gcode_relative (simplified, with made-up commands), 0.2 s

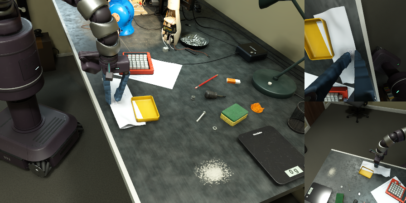R 674 -156 22, 1 1 -100, -78 -62 -1, 16. Camera 1069 -870 713, -23 73 -65, 93 36 8

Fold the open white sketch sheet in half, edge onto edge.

G91 G1 X-3.9 Y7.1 Z15.5
